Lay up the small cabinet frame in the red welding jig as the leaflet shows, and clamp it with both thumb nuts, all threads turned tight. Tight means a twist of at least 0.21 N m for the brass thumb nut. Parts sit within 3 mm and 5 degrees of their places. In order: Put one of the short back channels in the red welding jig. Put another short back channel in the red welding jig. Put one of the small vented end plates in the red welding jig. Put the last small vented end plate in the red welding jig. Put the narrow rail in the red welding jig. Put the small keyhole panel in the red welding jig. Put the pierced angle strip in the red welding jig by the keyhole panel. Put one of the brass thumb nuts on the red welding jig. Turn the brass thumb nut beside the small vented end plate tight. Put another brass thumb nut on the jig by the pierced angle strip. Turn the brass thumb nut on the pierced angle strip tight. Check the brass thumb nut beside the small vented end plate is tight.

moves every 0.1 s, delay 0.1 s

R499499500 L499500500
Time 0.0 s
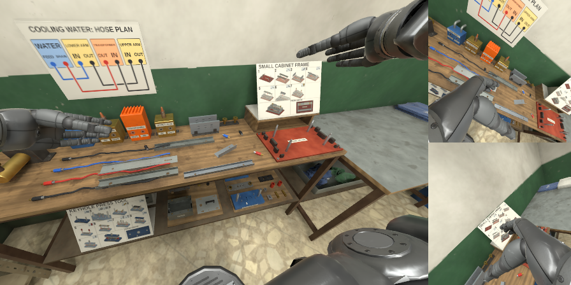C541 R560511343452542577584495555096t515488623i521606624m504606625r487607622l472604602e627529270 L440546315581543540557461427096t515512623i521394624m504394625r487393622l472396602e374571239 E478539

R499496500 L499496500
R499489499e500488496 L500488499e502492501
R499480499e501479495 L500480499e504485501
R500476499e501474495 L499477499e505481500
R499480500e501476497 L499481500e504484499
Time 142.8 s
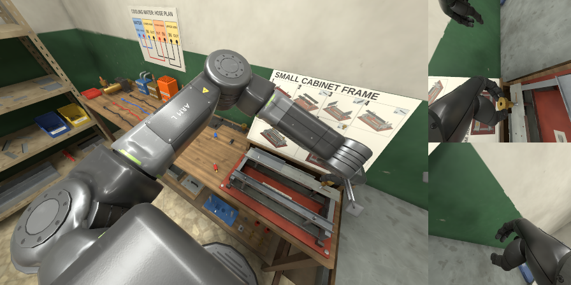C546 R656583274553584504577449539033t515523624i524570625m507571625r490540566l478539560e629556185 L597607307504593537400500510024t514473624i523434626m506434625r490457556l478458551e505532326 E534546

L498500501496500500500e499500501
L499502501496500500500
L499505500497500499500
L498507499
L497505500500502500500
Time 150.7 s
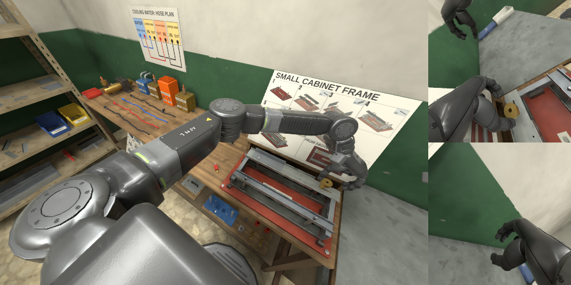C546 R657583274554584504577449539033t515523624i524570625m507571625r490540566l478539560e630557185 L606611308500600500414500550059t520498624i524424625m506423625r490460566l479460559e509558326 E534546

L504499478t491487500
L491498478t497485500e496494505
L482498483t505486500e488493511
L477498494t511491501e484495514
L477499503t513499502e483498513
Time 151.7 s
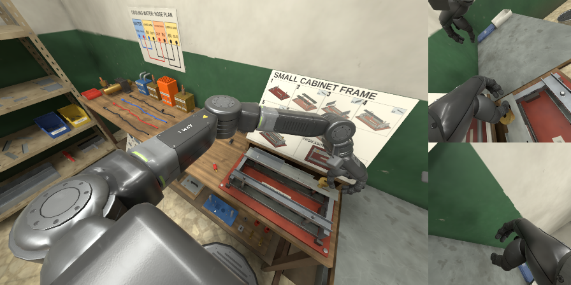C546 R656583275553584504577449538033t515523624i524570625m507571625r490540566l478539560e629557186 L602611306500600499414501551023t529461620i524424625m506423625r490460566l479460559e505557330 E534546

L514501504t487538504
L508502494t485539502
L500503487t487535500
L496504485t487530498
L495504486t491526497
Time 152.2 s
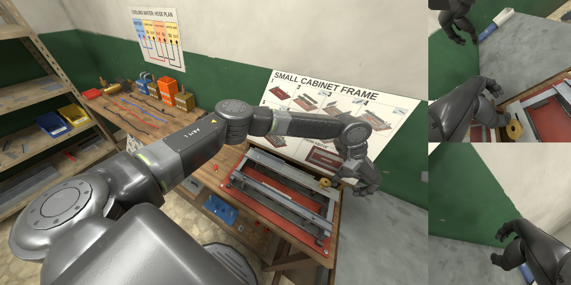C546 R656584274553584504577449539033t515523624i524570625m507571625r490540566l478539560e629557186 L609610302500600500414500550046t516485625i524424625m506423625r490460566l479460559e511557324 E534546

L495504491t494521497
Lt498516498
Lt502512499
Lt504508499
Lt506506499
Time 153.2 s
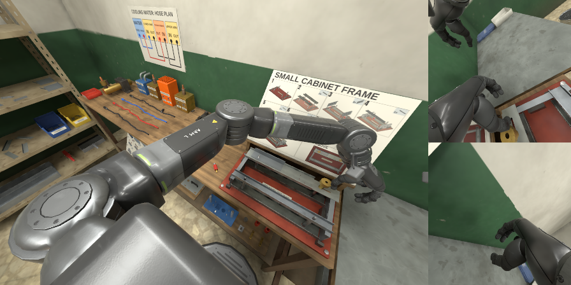C546 R656583274553584504577449539033t515523624i524570625m507571625r490540566l478539560e629557185 L608611298500600501414499551051t516490623i524424625m506423625r490460566l479460559e512557323 E534546

Lt501497500
Lt498494501
L491499502e493496506
L480499506t498496501e485495514
L475499511e480497517
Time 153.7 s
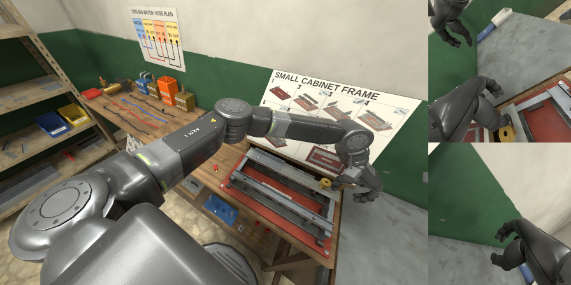C546 R656583274553584504577449539033t515523624i524570625m507571625r490540566l478539560e629556185 L606611299500600501414500551045t516483624i524424625m506423625r490460566l479460559e511557324 E534546

L478499516t498502501e482500514
L487500521t496507501e489502508
L498500524t493510501e498503501
L510500521t490509501
L519499514t487503500
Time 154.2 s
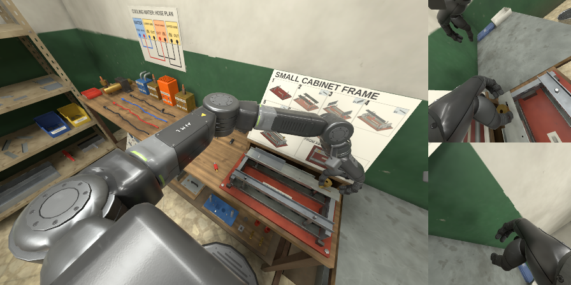C546 R656583274554584504577449539033t515523624i524570625m507571625r490540566l478539560e630556186 L601611307500600501414500550048t522487625i524424625m506423625r490460566l479460559e504556330 E534546

L521499499t490497499
L517499488t496496499
L507498481t503496500
L497498480t506496500
L491499480t508497501
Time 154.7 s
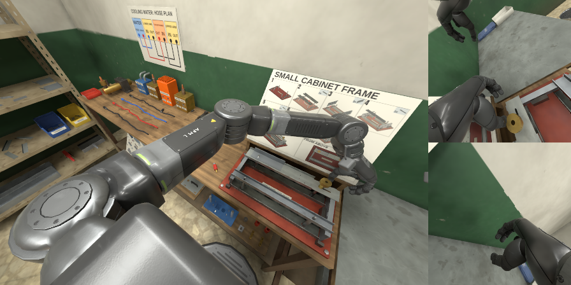C546 R656583274553584504577449538033t515523624i524570625m507571625r490540566l478539560e629556185 L608611304500600501414499551045t508484624i524424625m506423625r490460566l479460559e511557324 E534546

L489500480t510500501
L491500485t509504501
Lt502502500
Lt499501500
Lt498501500
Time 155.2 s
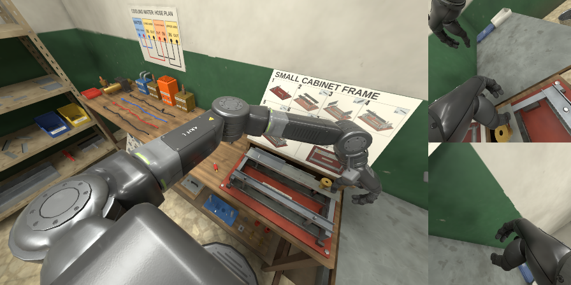C546 R656583274554584504577449538033t515523624i524570625m507571625r490540566l478539560e629556185 L605611297500600501414500551044t517482625i524424625m506423625r490460566l479460559e510557326 E534546

hold
L496499501t499500500e499496501
L488498508
L481498517
L483498521
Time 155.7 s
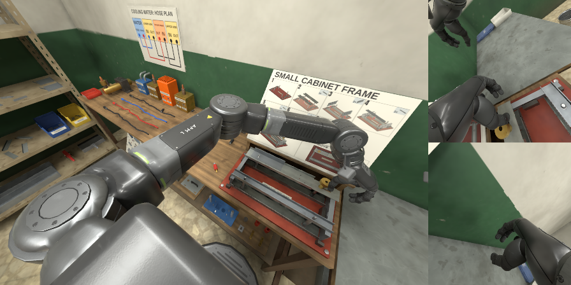C546 R656583274553584504577449539033t515523624i524570625m507571625r490540566l478539560e629556185 L603611299500600500414500551041t517480624i524424625m506423625r490460566l479460559e508556327 E534546

L491499524t496505500
L503500523t493507500
L513500520t489506500
L520499509t487499500
L521499496t491494499
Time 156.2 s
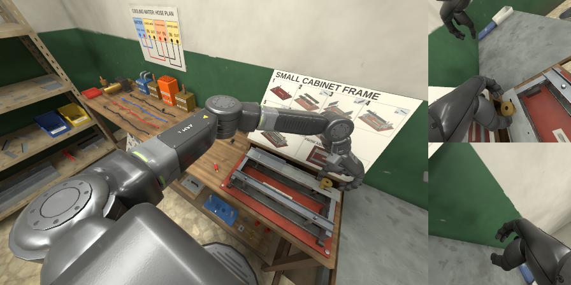C546 R656583274554584504577449539033t515523624i524570625m507571625r490540566l478539560e630556185 L603611309500600500414500550050t515489624i524424625m506423625r490460566l479460559e506557329 E534546

L514499484t497495500
L506498479t501497500
L502498480t505498500e507495494
L502499483t507499500
L501499490t506500500
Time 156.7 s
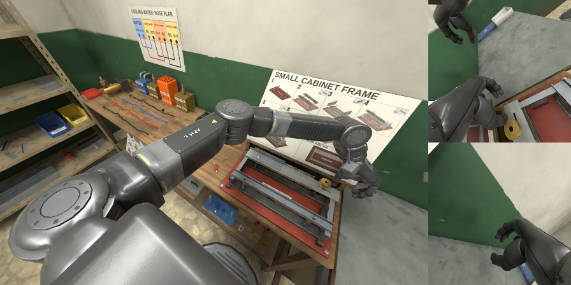C546 R656583274554584504577449538033t515523624i524570625m507571625r490540566l478539560e629557185 L609611301500600501414500551044t512482624i524424625m506423625r490460566l479460559e512558323 E534546

Lt502500500
Lt500501500
hold
hold
L491498500
L479499501
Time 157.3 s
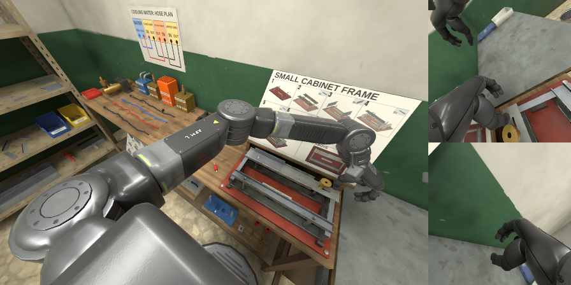C546 R656584274553584504577449539033t515523624i524570625m507571625r490540566l478539560e629557185 L609612299500600501414500551044t515483624i524424625m506423625r490460566l479460559e513557323 E534546

L473499506
L475499512
L484500518t499507501
L494500524t495511502
L501500526t492511502
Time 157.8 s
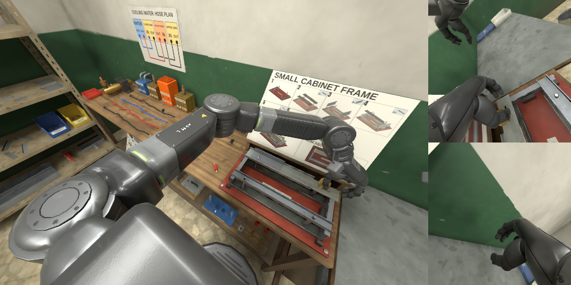C546 R656583274554584504577449538033t515523624i524570625m507571625r490540566l478539560e629557186 L600611303500600500414500551038t523477624i524424625m506423625r490460566l479460559e504557330 E534546

L503500526t488508501
L503500517t488500499
Lt498497499
Lt502496500
hold
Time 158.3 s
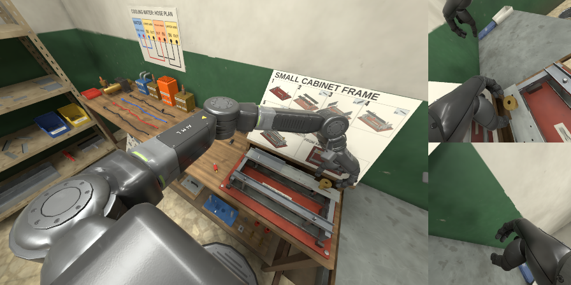C546 R656584274553584504577449539033t515523624i524570625m507571625r490540566l478539560e629557185 L601612311500600500414500551047t512486624i524424625m506423625r490460566l479460559e504558329 E534546

Lt502498500
hold
hold
L499499500
L499499500
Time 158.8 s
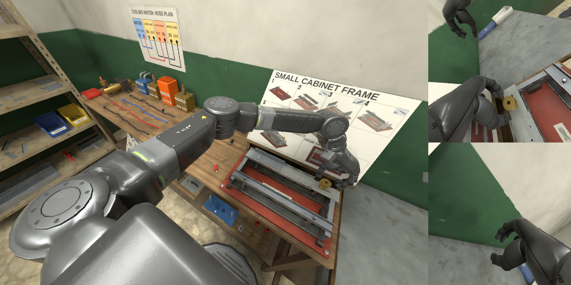C546 R656583274553584504577449539033t515523624i524570625m507571625r490540566l478539560e629557185 L601612311500600501414500551044t514483625i524424625m506423625r490460566l479460559e504558329 E534546

hold
L498499500
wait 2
L509499494e511497492
L519499487e521497484
L520499481
L513499480t501499500
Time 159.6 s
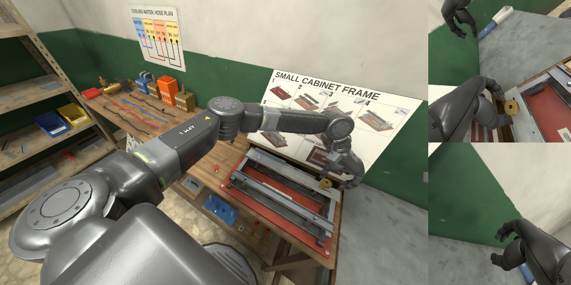C546 R656583274554584504577449539033t515523624i524570625m507571625r490540566l478539560e629556185 L605611309500600500414500551045t514484625i524424625m506423625r490460566l479460559e508557326 E534546

L508499480t503498500
L506499481t505497500
L503499489t504499500
Lt501500500
hold
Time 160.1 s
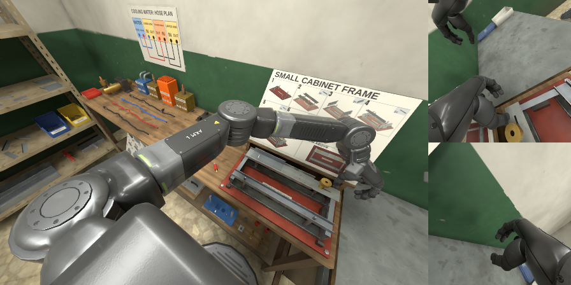C546 R656583274554584504577449538033t515523624i524570625m507571625r490540566l478539560e629556185 L610611301500600501414500551044t516482624i524424625m506423625r490460566l479460559e514557322 E534546

Lt499501500
L498499500
L499498506
L500498519
L496498527
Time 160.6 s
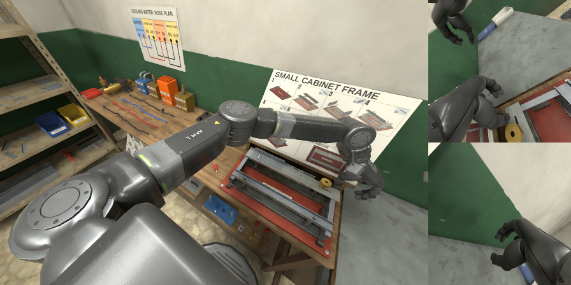C546 R656583274553584504577449539033t515523624i524570625m507571625r490540566l478539560e629556185 L610611302500600501414500551044t515483624i524424625m506423625r490460566l479460559e514557322 E534546

L485498526
L474498518e477497520
L468498505e472495523
L470499495e476495519
L478500489e484498512
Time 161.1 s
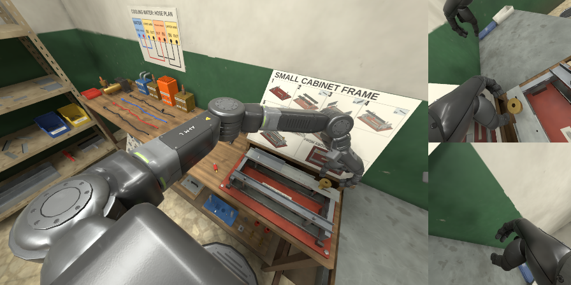C546 R656583274554584504577449539033t515523624i524570625m507571625r490540566l478539560e629557185 L603612311500600501414500551044t515483624i524424625m506423625r490460566l479460559e505558328 E534546

L488500490500495500500e490494507
L495500495500485500500
L498499499500475500500
L499498500500468500500
L498498499500465500500e498491501
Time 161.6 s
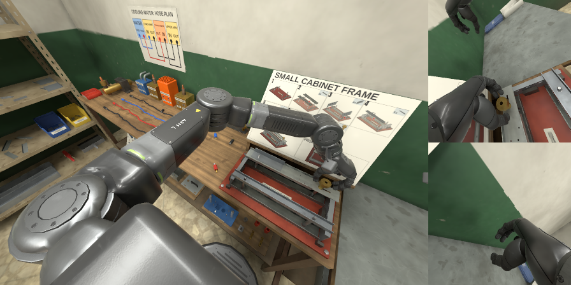C546 R656584274553584504577449539033t515523624i524570625m507571625r490540566l478539560e629557185 L597612308500600501406500534044t515483624i524424625m506423625r490460566l479460559e499553333 E534546

L498499499499461500500e502511499
L499500499499456499500e506520496
L500499500500453499500
L500498500501450499500
L500498499501449500500
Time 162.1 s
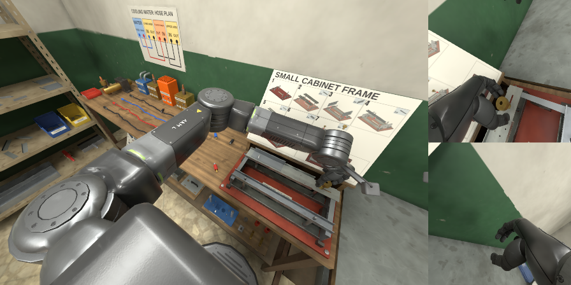C546 R656583274553584504577449539033t515523624i524570625m507571625r490540566l478539560e629556185 L597612308500600500406500465044t515483624i524424625m506423625r490460566l479460559e501554332 E534546

L499499499500448500500e534514472
L498499499500448500500
L498500500500448500500
L498499499500454501500e532501464
L497499499500464501500
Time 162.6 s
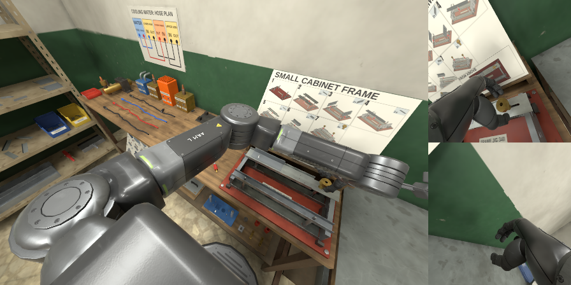C546 R656583274553584504577449539033t515523624i524570625m507571625r490540566l478539560e629556185 L597612309501600500469501405044t515483624i524424625m506423625r490460566l479460559e516559319 E534546

L497499499501476501500
hold
L498499499500497500500
hold
hold
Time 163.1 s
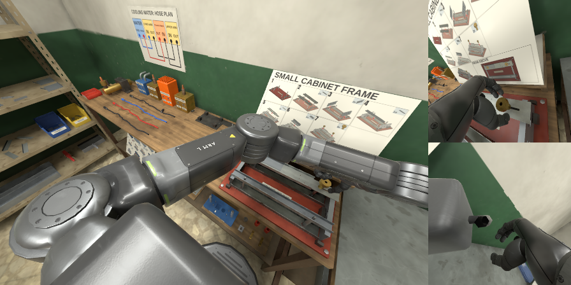C546 R656583274553584504577449539033t515523624i524570625m507571625r490540566l478539560e629557185 L597612308500600501505501400044t515483624i524424625m506423625r490460566l479460559e523559310 E534546

hold
L499499500
Lt500497500i500503500m500503500
Lt500492500i500508500m500509500
Lt500488500i500512500m500512500
Lt500489500i500508500m500508500
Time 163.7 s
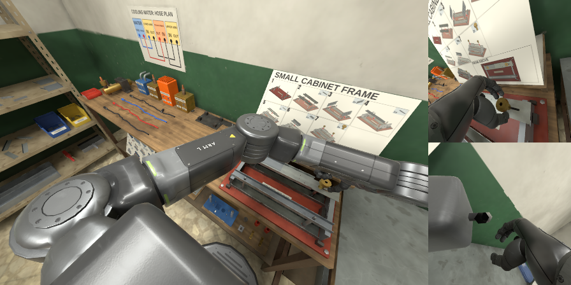C546 R656583274553584504577449539033t515523624i524570625m507571625r490540566l478539560e629557185 L597612308500600501505501400033t515478624i524430625m506429626r490460566l479460559e523559310 E534546

Lt501491498i499503499m500503498r500500499l500500499
Lt502477492i498508496m500509495r500500497l500500498
L498499500500501500500t504464484i497516494m499516492l500500497
L498498501500508500500t505462482i497518493m499517492r500500497
L498498502500517500500t505461482i497521493m500520491r500500497l501499498
